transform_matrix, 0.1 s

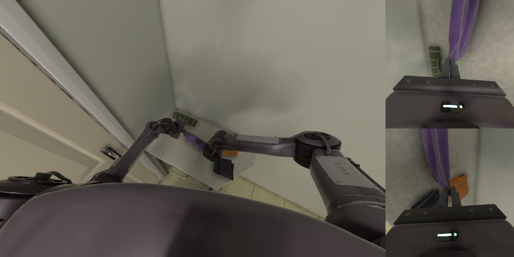R 459 -70 916, 51 -14 -85, 77 -35 53, 8. L 554 135 916, 45 -27 -85, -77 36 -52, 2. Base. Head 9 57. Camera 126 10 1631, 53 8 -84, 15 -99 0
right matrix: 0.375 0.773 0.512 0.459 0.924 -0.354 -0.141 -0.070 0.072 0.526 -0.847 0.916; gripper: 0.008
left matrix: -0.446 -0.772 0.452 0.554 -0.894 0.360 -0.266 0.135 0.043 -0.523 -0.851 0.916; gripper: 0.002
base: 0.000 0.000 0.000
head: 0.152 0.998

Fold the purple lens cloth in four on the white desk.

right matrix: 0.372 0.754 0.542 0.448 0.925 -0.347 -0.152 -0.065 0.074 0.558 -0.826 0.908; gripper: 0.005
left matrix: -0.455 -0.749 0.482 0.543 -0.889 0.355 -0.288 0.139 0.045 -0.559 -0.828 0.908; gripper: 0.000
